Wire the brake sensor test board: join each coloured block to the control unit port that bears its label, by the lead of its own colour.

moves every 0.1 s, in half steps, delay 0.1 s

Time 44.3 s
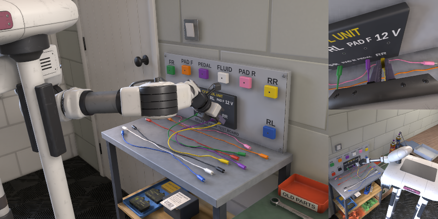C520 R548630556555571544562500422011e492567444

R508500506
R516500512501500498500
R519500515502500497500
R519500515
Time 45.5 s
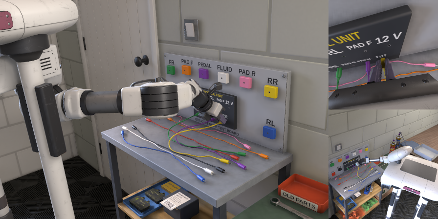C520 R549630557555571544562500422011e492568445

hold
hold
R500500500
hold
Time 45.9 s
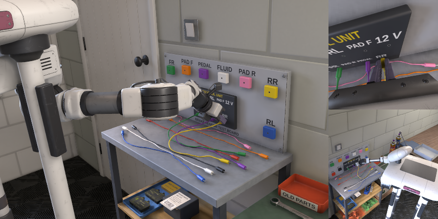C520 R549630557556570544562500422011e492568445

hold
hold
R498500499500500500513
hold
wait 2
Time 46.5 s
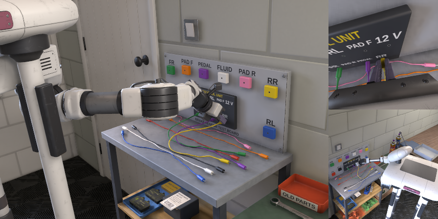C520 R549630557556570544562500422011e492568445

hold
hold
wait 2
R491484493
R477466487
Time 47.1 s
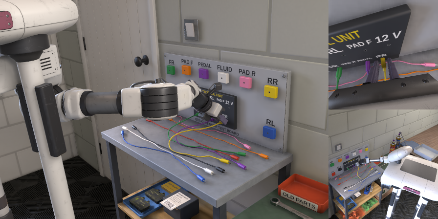C520 R549630556556570544562500422024e492568445

R457448489500496500500
R440444498499490502500
R420458523499484502500e492466494
R409476547500478500500e500474510
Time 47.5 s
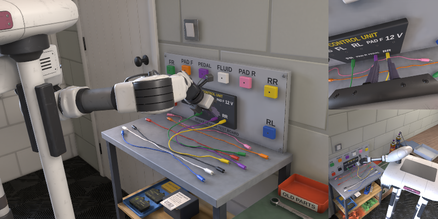C520 R539620555553571546566500424024e490562440

R401486564500472500500
R400492568500470500500
R401498572500472500500
R407506575500472500500e519502551
